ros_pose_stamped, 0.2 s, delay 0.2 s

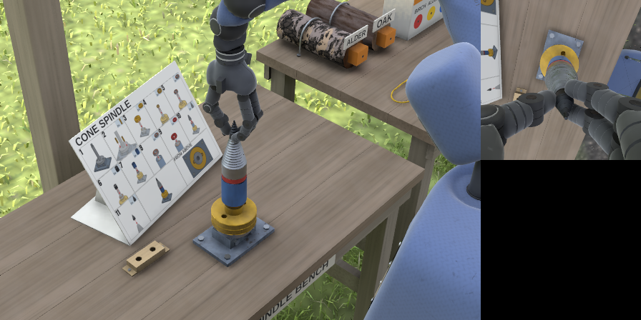R 658 -93 331, -3 -1 -100, -97 -24 3, 8, tips 0 -16 175, 15 14 177, -15 16 178. Base. Camera -255 856 1297, 53 -57 -62, -73 -69 1
pose: {position: {x: 0.6577, y: -0.0934, z: 0.3307}, orientation: {x: 0.788, y: -0.616, z: -0.010, w: 0.012}}
gripper: {position: 0.0083}
thumb: {thumb_x: 0.0000, thumb_y: -0.0162, thumb_z: 0.1754}
index: {index_x: 0.0152, index_y: 0.0136, index_z: 0.1771}
middle: {middle_x: -0.0152, middle_y: 0.0155, middle_z: 0.1777}
base: {forward: 0.0000, left: 0.0000, turn_left: 0.000}

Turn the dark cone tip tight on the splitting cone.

pose: {position: {x: 0.6584, y: -0.0966, z: 0.3313}, orientation: {x: 0.511, y: -0.860, z: -0.012, w: 0.013}}
gripper: {position: 0.0000}
thumb: {thumb_x: 0.0000, thumb_y: 0.0004, thumb_z: 0.1676}
index: {index_x: 0.0152, index_y: 0.0013, index_z: 0.1720}
middle: {middle_x: -0.0152, middle_y: 0.0001, middle_z: 0.1715}
